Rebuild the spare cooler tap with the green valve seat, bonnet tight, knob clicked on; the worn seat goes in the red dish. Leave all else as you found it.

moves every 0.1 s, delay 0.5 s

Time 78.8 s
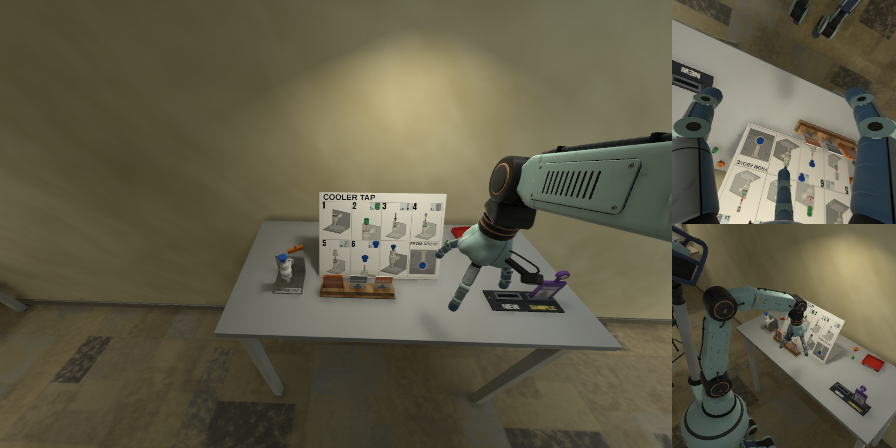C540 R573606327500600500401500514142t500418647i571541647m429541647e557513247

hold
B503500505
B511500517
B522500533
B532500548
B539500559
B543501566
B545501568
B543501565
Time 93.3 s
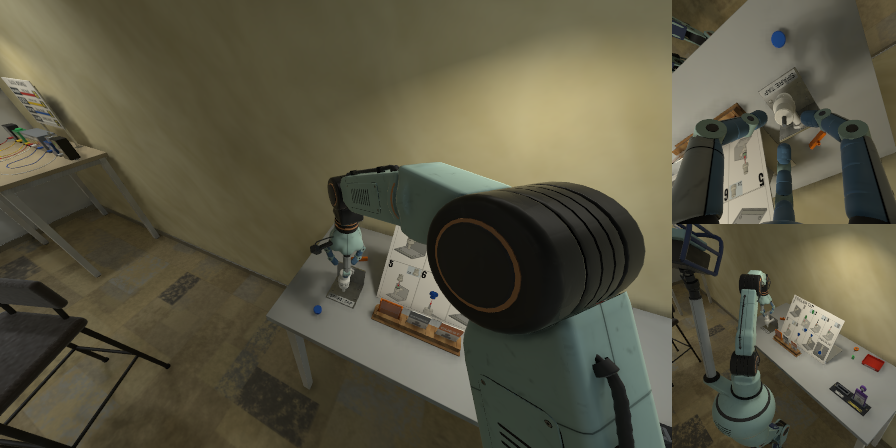C540 R506630355500600500496500600044t500470646i526515647m474515646e536533281

R500502500
hold
hold
R500500500500499500500t500504500i496497500m504497500
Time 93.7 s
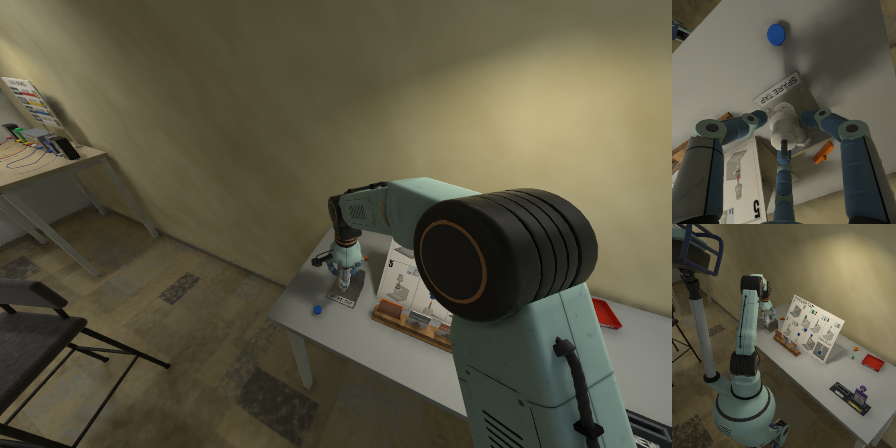C540 R506641355500600500497500600044t500470646i526515647m474515646e535537284

hold
R500500500500499500500t500504500
R500500500500498500500t500504500i496498500m504498500
Rt500504500i496498500m504498500
R500500500500499500500t500499500i499500500m504498500
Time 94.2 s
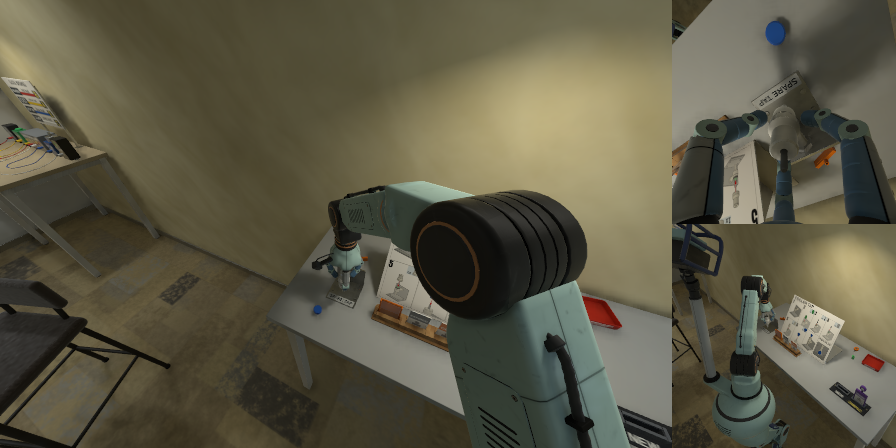C540 R506644355500600500497500600044t500470646i526515647m474515646e534538285

R501500500500498500500t500501499i498499499m501499499
R501500500500494500500t500507497i491494496m508495496
R500500500500477500500t500513495i483490492m515492492
R500500500500458500500t500513495i482489491m516491492
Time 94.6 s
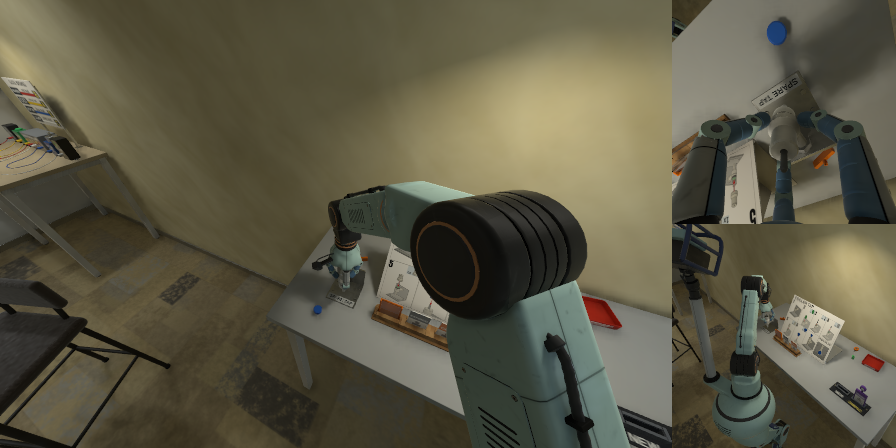C540 R506644355500600500495500600036t500474646i523513647m478513647e534538285

R500499500500450500500t500513495i483487491m518493492
R500499500500448500500t500514494i484483490m521496491
R500499500500448500500i487479490m522500491
R500499500500447500500i489477490m522501491
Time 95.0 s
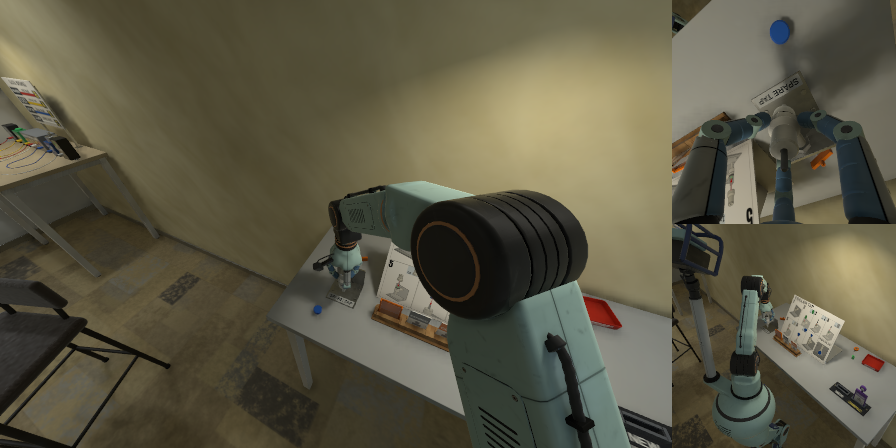C540 R506644355500600500490500600033t500475646i522513647m480511646e534538285

R500499499500448500500m522501491
R500499498500449500500
R501499498500449500500
R501499497500448500500
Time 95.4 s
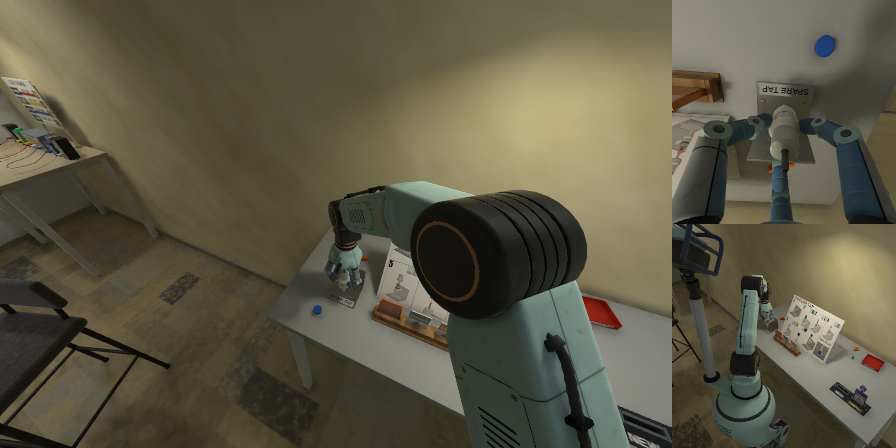C540 R506644355500600500429500570031t500477646i516518646m478505645e534538285

R501499497500448500500
R502499497500448500500
R503499498500449500500
R503499498500448500500
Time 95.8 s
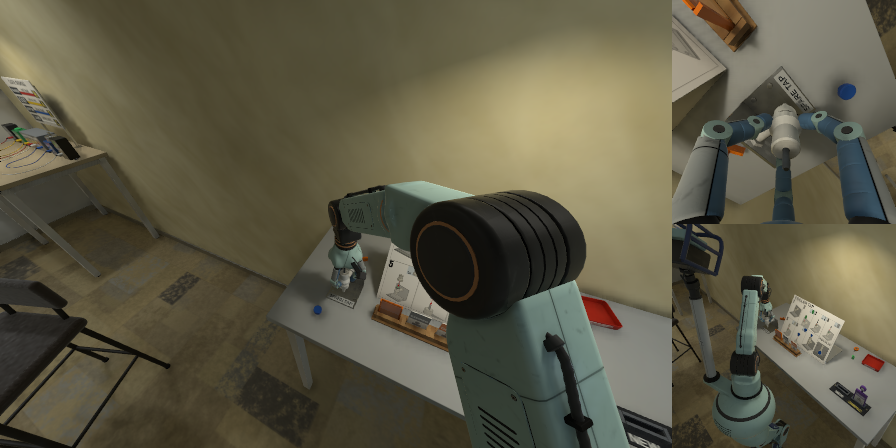C540 R506644356500600500400500499030t500477646i521514647m482510645e534538285

R503499499500448500500
R504499499500452500500
R504499500500470500500
Ri482480488m518496492
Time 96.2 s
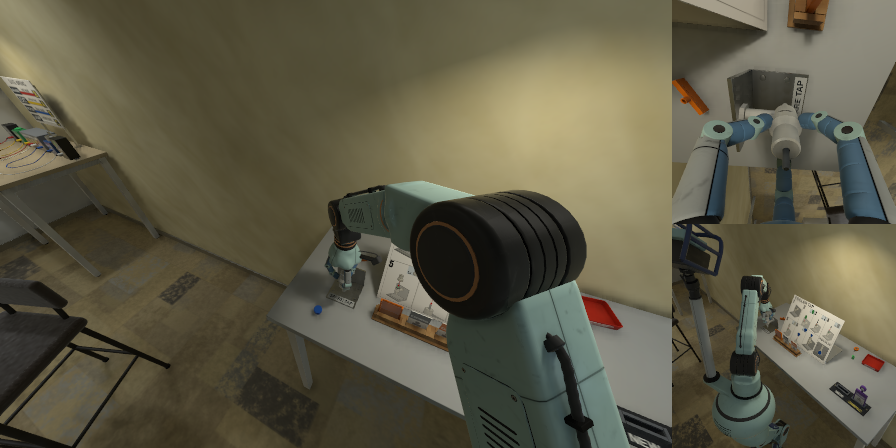C540 R505643355500600500431500428030t500477645i522514647m482510645e535538285

hold
Ri483480489
Rt500510496i486488493m513496495
Rt500504499i496495498m505499498
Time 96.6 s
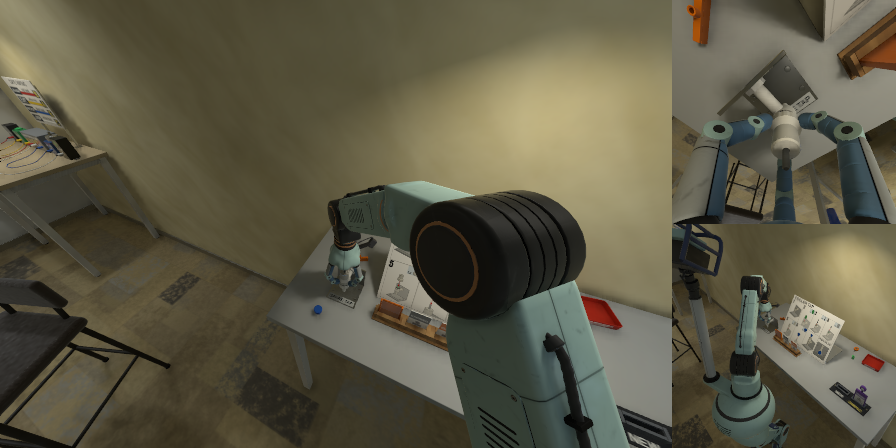C540 R505643355500600500500500400030t500477646i521514647m482511645e535538285

Rt500499500i501500500m499501500
R503500501501502500500t500497500i503501500m498502500
R503500500501505500500t500497500i503501500
R502500500500512499500
R501500500499521499500
R500499500500534500500
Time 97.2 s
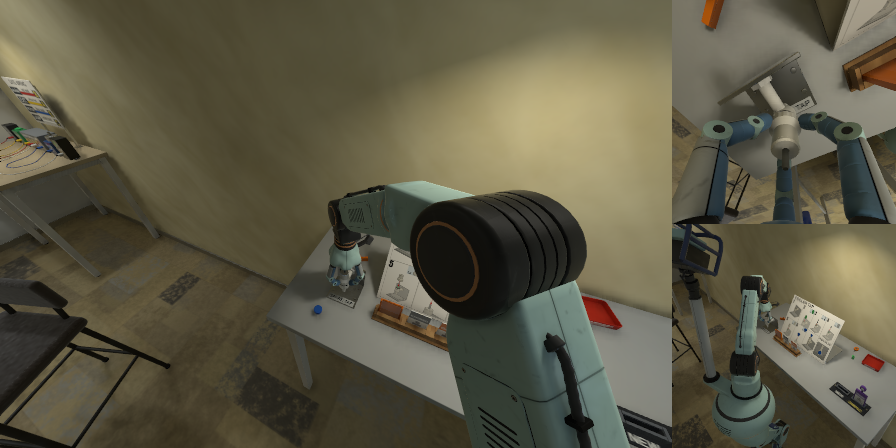C540 R505643355500600500510500400032t500476646i521515647m481511646e535538285

R500498500500545500500m502498499
R500498500500550500500
R500499501500551500500m502498498
R500499500500551500500m502498498
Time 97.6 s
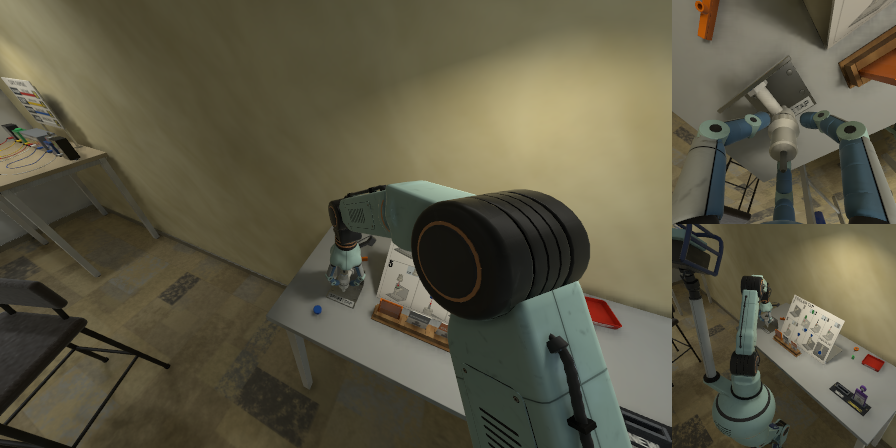C540 R506643355500600500496500400039t500473646i524516647m477514647e534537285

R500499500500552500500t500501500
R500498500500552500500m502498499
R500498500499551500500
R500499500499551500500m501499500
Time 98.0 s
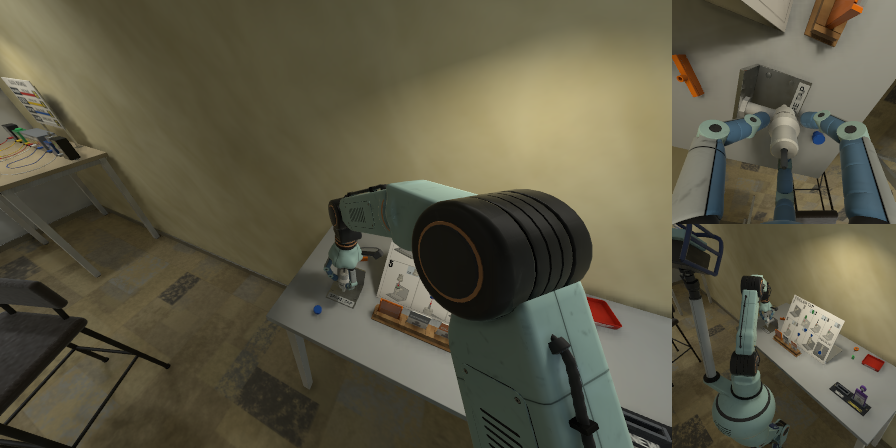C540 R506642355500600500434500425039t500473646i524516647m478514646e535537285

R500499500500551500500m499500501
R500498500500551500500
R500498500500551500500t500499500m498501501
R500499500500551500500t500498500i501499500m497501501
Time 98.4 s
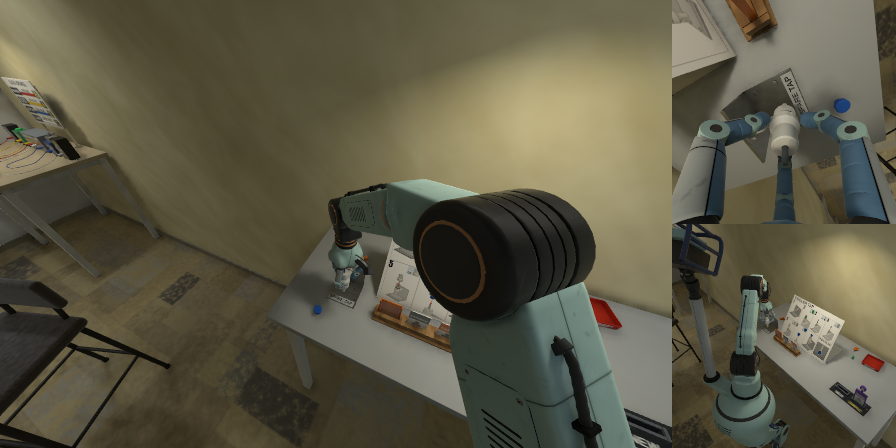C540 R506642355500600500400500494037t500474646i524516647m480513645e535537284

R500499500500551500500
R500499500500551500500m497501501
R500498500500551500500t500499501
R500498500500551500500
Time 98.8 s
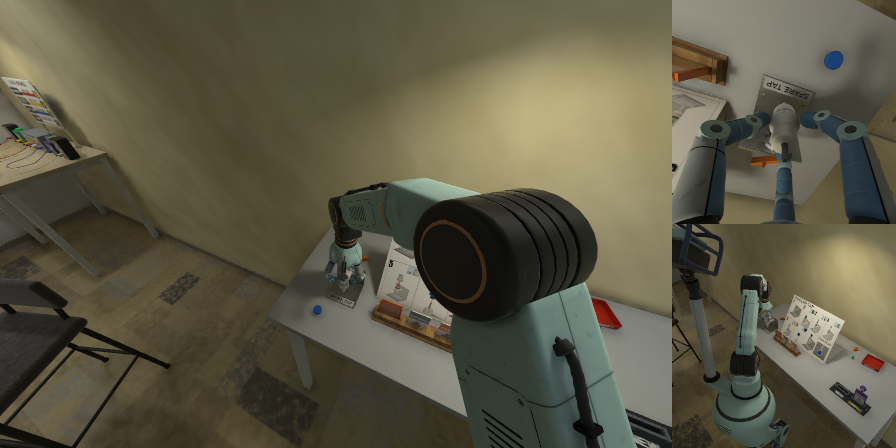C540 R506641355500600500425500566037t500474646i524516647m479513645e535537284

R500498500500551500500
R500499500500551500500
R500499500500551500500
R500498500500551500500
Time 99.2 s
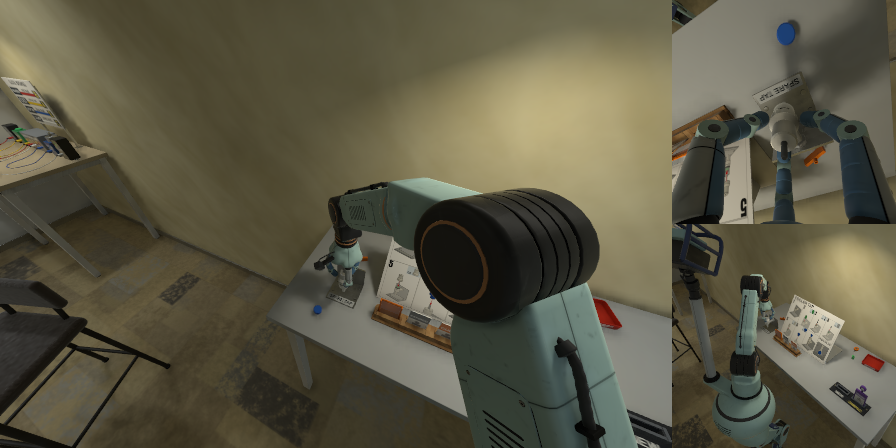C540 R506641355500600500493500600040t500472646i525515647m476514646e535536284

R500498500500551500500
R500498500500552500500
R500498500500552500500
R500498500500551500500
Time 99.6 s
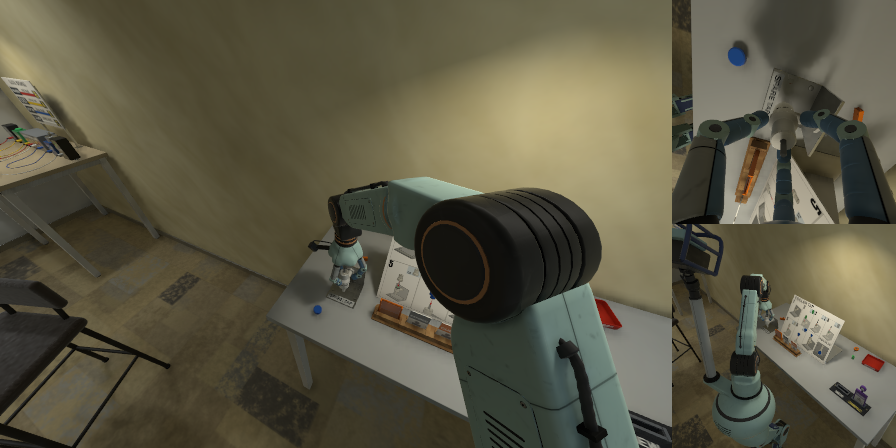C540 R506640355500600500566500575041t500471647i525515647m476514647e535536284

R500499500500550500500
R500499500500551500500
R500499500500547500500
R500499500500530500500
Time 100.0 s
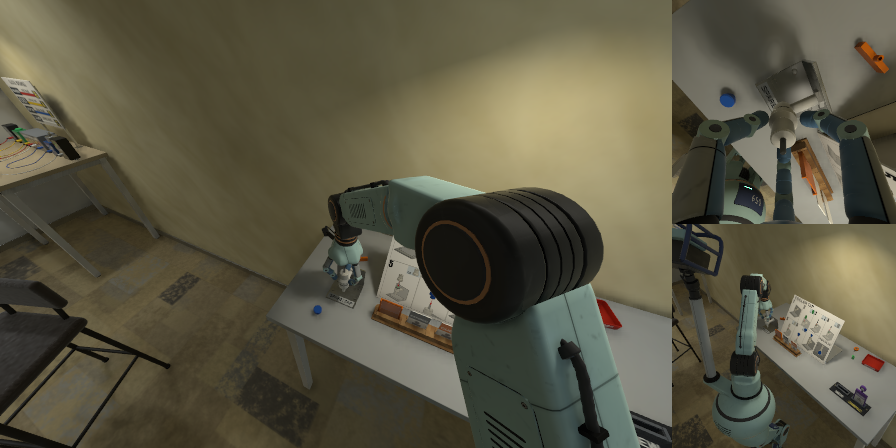C540 R506639355500600500600500507041t500471647i525515647m476514647e535536284

R500499500500511500500
hold
hold
Rt500506500i496497500m504498500
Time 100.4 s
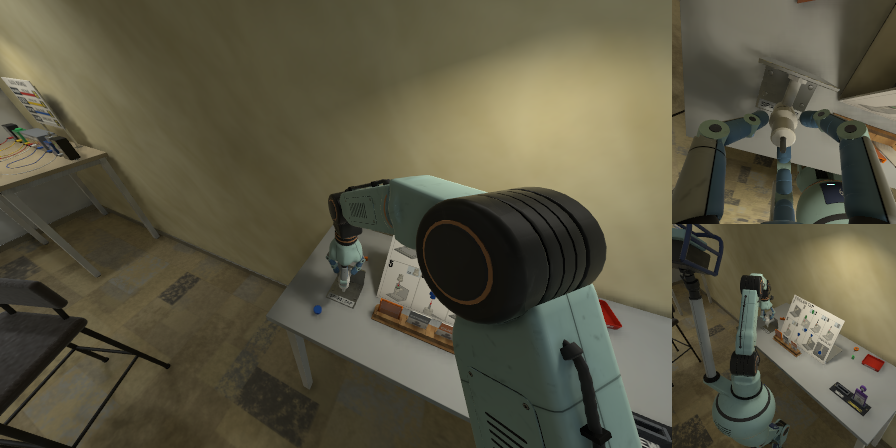C540 R506639355500600500576500436041t500471647i525515647m476514647e535536283

R500500500500499500500
Rt500506500i496497500m504498500
R500500500500499500500t500506500i495497500m504497500
Rt500506500i495497500m504497500
R500500500500499500500t500506500i495497500m504497500
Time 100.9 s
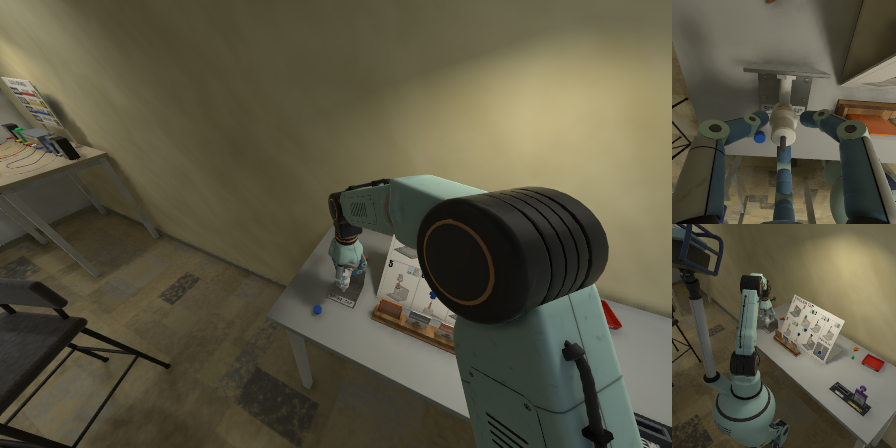C540 R506638355500600500564500423041t500472647i525515647m476514647e535536283

R500500500500498500500t500501499i495497500m505498500
Ri495497500m501500500
R501501500500498500500t500507497i495497497m506497497
R500501500500494500500t500513495i490494494m511493494
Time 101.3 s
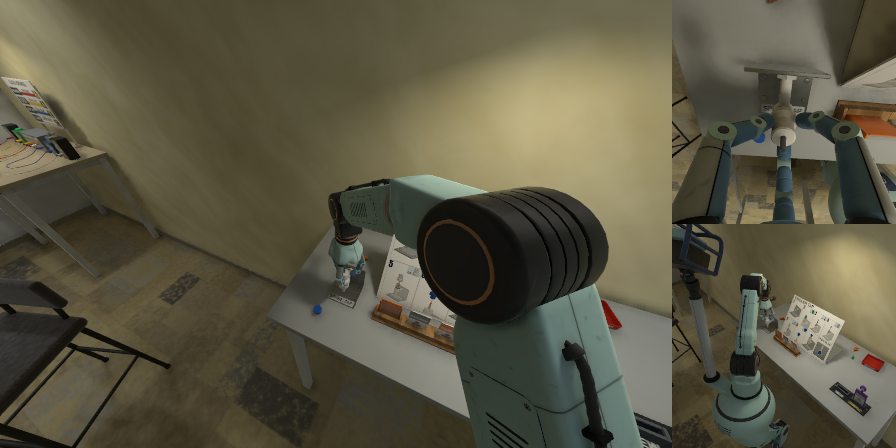C540 R506638355500600500565500424028t500479647i520511647m480511647e535536283

R500500500500476500500m512493494
R500500500500457500500
R500500499500449500500i490493495m512493494
R501500499500448500500t500512495i489492494m514492493
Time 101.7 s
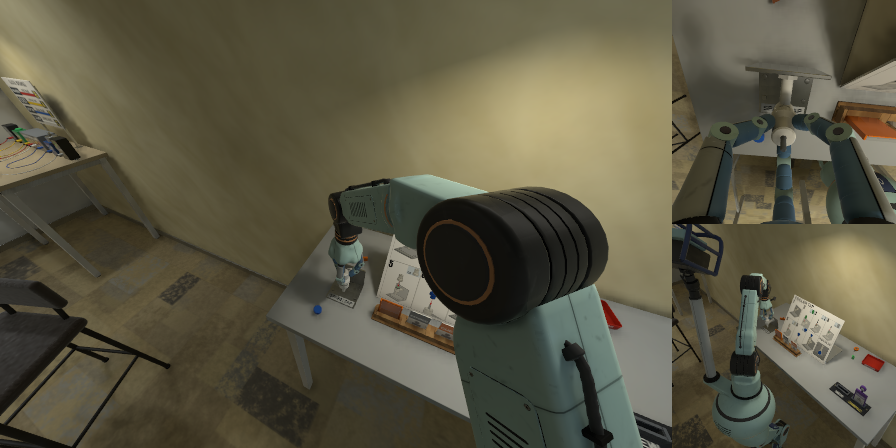C540 R506638355500600500566500425024t500480647i516509648m482510647e535536283

R501500500500448500500t500514494i487491493m515492492
R501500500500447500500i486491492m515491492
R501500499500447500500
R501500499500447500500
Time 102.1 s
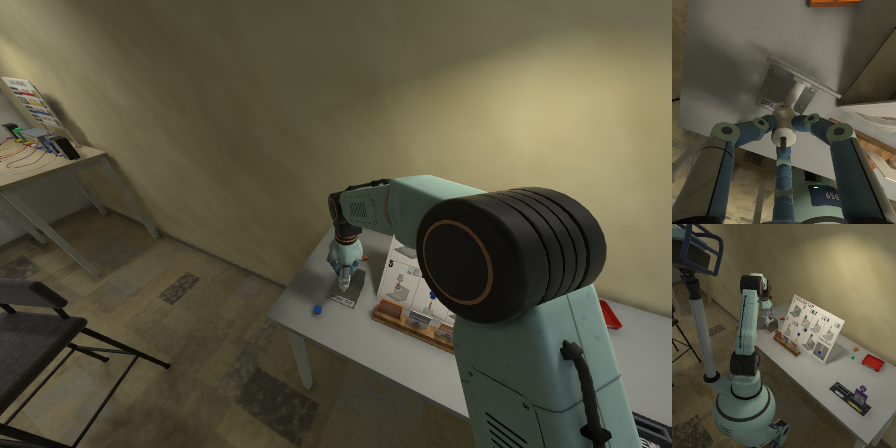C540 R506638355500600500592500462022t500482647i515510646m482510647e535536283

R501500500500447500500
R501499500500447500500
R501499500500447500500
R502500500500448500500
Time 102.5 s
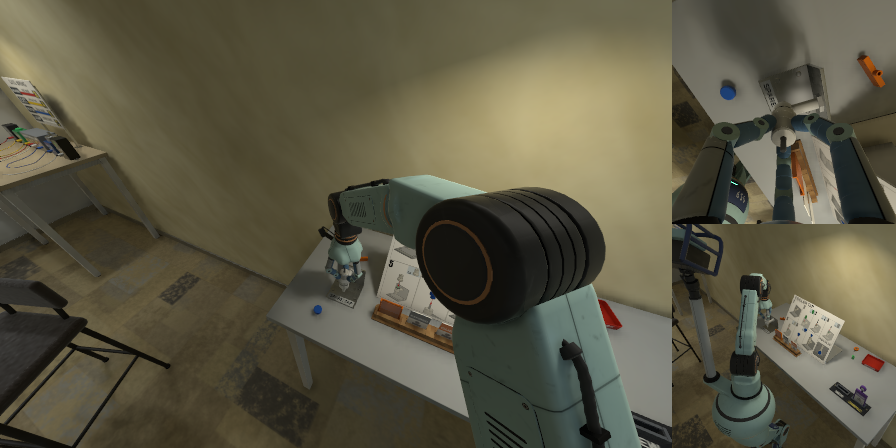C540 R506638355500600500592500540021t500481647i515509646m483509646e535536283

R502500500500448500500
R501499500500447500500
R501500501500448500500
R501500501500448500500
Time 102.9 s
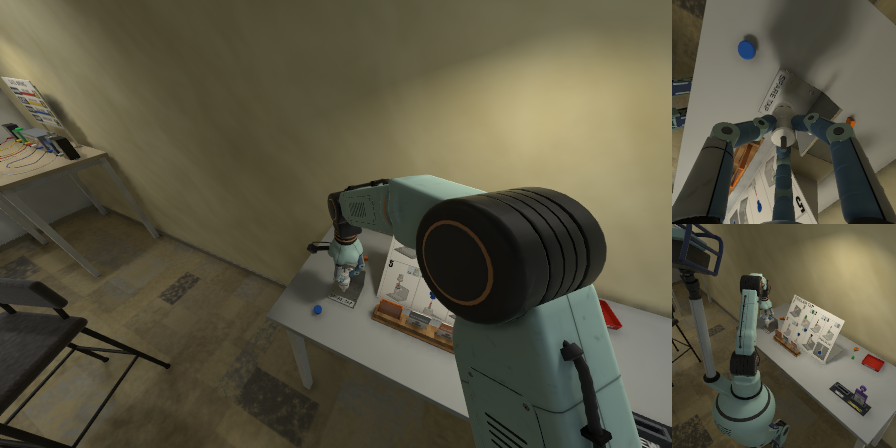C540 R506638355500600500535500594021t500482647i516509646m483509646e535536283

R501499501500447500500
R501499501500447500500
R501500501500448500500
R501500501500448500500
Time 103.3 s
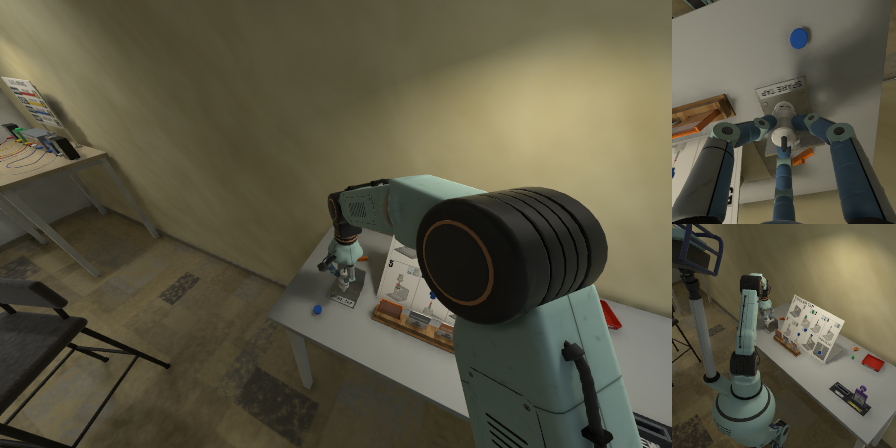C540 R506638355500600500457500590021t500482647i516509646m483510646e535536283

R501499501500448501500
R500500501500447501500
R500500501501447500500
R500499501501447500500
